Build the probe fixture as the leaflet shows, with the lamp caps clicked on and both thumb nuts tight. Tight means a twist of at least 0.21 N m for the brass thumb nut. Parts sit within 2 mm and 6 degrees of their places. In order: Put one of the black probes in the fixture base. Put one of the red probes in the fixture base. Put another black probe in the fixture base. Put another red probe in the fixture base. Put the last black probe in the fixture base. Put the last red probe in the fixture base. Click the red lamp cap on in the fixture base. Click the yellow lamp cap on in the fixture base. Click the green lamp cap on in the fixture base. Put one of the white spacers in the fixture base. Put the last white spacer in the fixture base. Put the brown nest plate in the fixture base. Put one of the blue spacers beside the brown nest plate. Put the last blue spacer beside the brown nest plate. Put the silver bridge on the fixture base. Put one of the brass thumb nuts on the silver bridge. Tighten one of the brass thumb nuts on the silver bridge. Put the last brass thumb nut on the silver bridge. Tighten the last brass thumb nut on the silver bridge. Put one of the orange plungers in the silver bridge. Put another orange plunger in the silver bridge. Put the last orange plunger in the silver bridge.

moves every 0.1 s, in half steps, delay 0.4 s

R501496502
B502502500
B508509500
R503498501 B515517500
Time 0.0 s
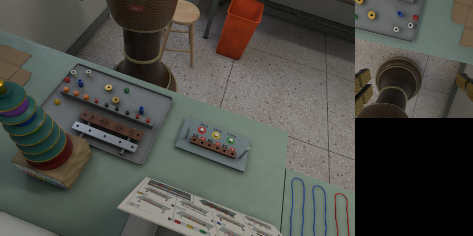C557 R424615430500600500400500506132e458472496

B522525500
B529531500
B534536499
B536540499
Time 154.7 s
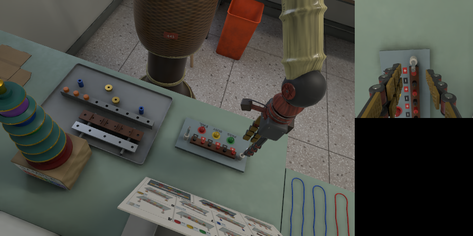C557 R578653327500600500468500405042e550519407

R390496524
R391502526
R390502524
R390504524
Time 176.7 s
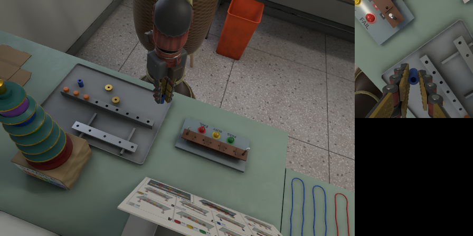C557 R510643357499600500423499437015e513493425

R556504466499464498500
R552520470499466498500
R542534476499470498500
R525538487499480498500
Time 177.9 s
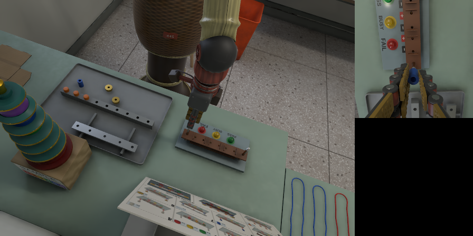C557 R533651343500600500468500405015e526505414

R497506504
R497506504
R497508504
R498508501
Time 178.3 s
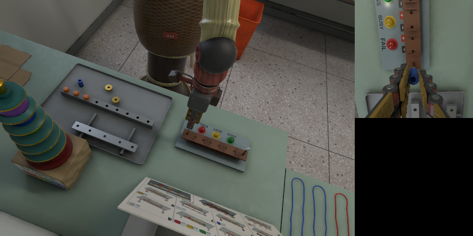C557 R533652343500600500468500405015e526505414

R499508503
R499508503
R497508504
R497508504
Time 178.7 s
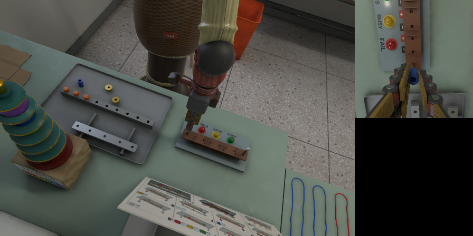C557 R533654343500600500468500405015e526506413

R497508504
R499506503
hold
hold
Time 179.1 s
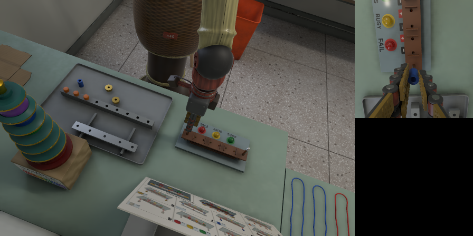C557 R533657343500600500468500405015e526508412

R496502502
R495500503
R493500504
R493500504
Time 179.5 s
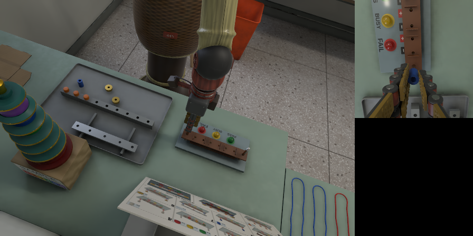C557 R533657343500600500468500405015e526509411

hold
R496502505
R497504504
R497506504
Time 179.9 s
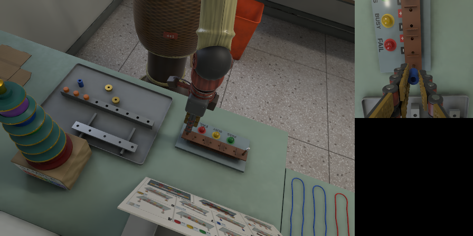C557 R533657343500600500467500405015e526509411

hold
R497506504
hold
hold
R497502504
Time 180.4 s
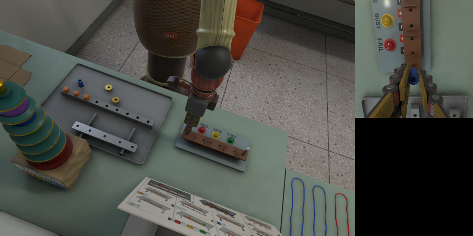C557 R533657343500600500467500405015e526509411

R496500502
R496500500
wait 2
R496502500
R496504502
R499506503
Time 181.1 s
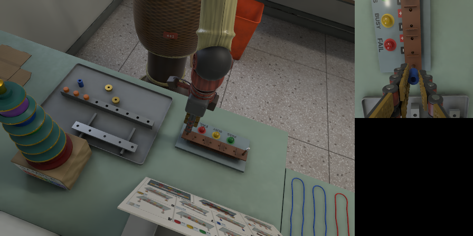C557 R533657342500600500467501405015e526509411

hold
hold
R498502505
R497500508
hold
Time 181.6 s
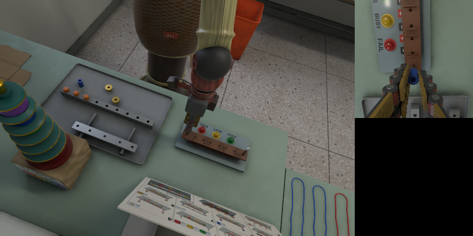C557 R533657342500600500467500405015e526509411

R496500509
hold
R497502508
R497504506
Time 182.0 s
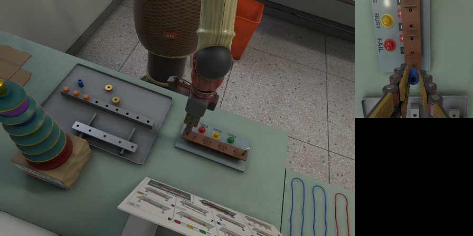C557 R533657342500600500467500405015e526509412

R498506505
hold
hold
R500502504
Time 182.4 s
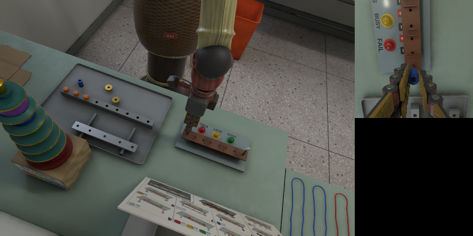C557 R533657343500600499467499405015e526508412

R502500504
R504500503
R504498503
R502496504
R502498504
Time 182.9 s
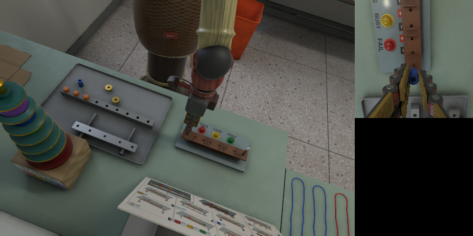C557 R533657343500600500467500405015e526509412

R499500503
R497500504
R497500504
hold
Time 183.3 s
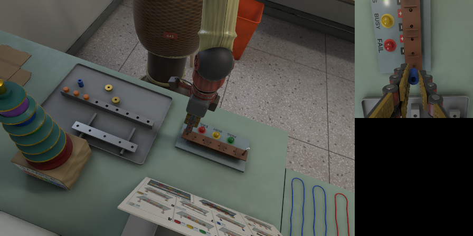C557 R533658343499600500467500405015e527509411

hold
hold
R497504504
R497512504
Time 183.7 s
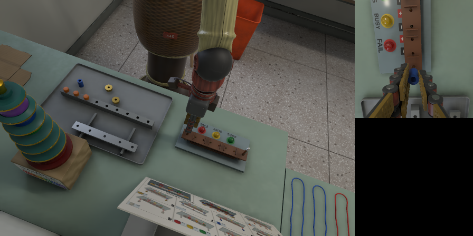C557 R533658343500600500468500405015e526509411

R498522501
R499524503
R499524503
R499520503
R497512504
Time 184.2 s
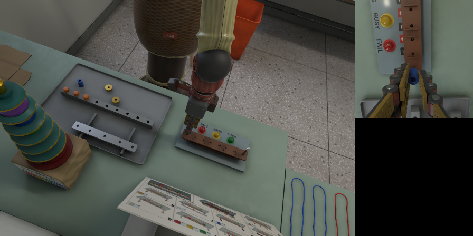C557 R533660343500600500468500405015e526510411

R497506504
hold
R499500503
hold
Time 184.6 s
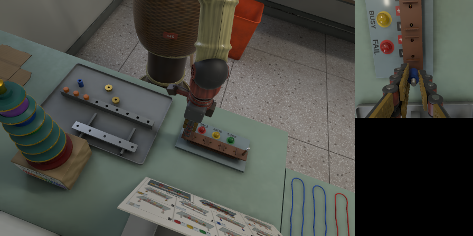C557 R533666343500600500468500405015e527514408

hold
R498496501
hold
hold
hold
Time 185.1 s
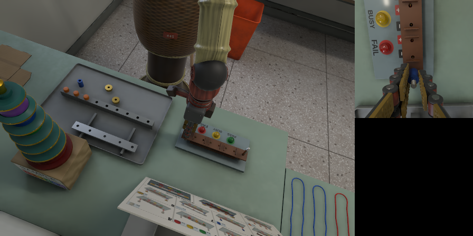C557 R533667343500600500468500405015e527515408

R497496504500500500519
R497498504
hold
hold
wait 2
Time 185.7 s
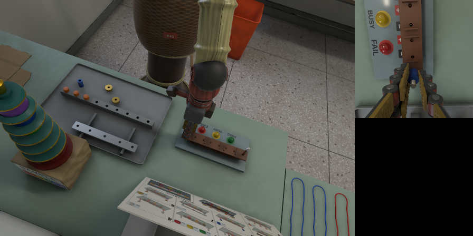C557 R533667343500600500468500405015e527515408

hold
hold
hold
hold
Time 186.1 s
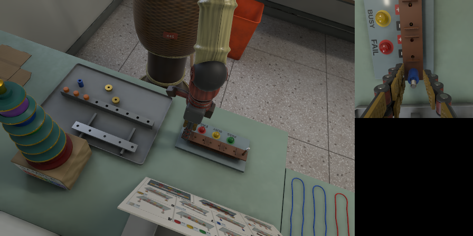C557 R533667343500600500468500405034e527515408

hold
R499480503
R499458503
R495434503500502500500
R488420507500504500500
R468422517500510500500
R442436528500514500500
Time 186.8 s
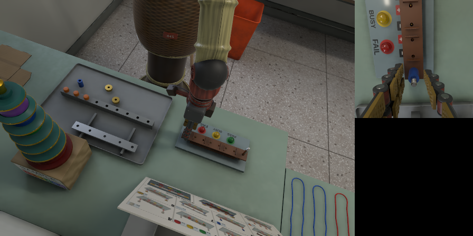C557 R533665343500600500468500405034e527514408

R419456540502518499500
R404472546502520499500
R400486551500522500500
R398494552501524502500
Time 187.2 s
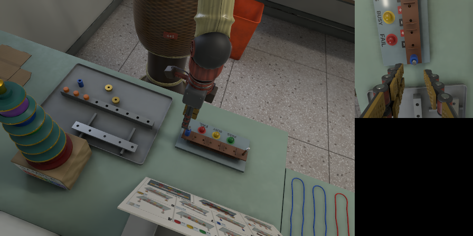C557 R529649345500600500463500407034e524503415

R399498553501524502500
R398502551501524502500
R398506551501526502500
R398508551501526502500
